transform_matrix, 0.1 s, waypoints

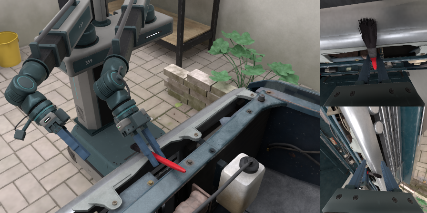R 581 -512 899, 78 21 -59, -62 40 -68, 44. L 728 -381 892, 79 0 -62, 0 100 0, 16. Camera 1111 -755 1497, -56 55 -62, 70 71 0
right matrix: -0.097 -0.617 0.781 0.581 -0.892 0.403 0.207 -0.512 -0.442 -0.676 -0.589 0.899; gripper: 0.044
left matrix: -0.617 -0.001 0.787 0.728 -0.003 1.000 0.000 -0.381 -0.787 -0.002 -0.617 0.892; gripper: 0.016

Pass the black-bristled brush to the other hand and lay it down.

right matrix: -0.093 -0.619 0.780 0.581 -0.894 0.397 0.209 -0.512 -0.439 -0.677 -0.590 0.899
left matrix: -0.633 -0.001 0.774 0.728 -0.001 1.000 0.001 -0.381 -0.774 0.000 -0.633 0.888; gripper: 0.000
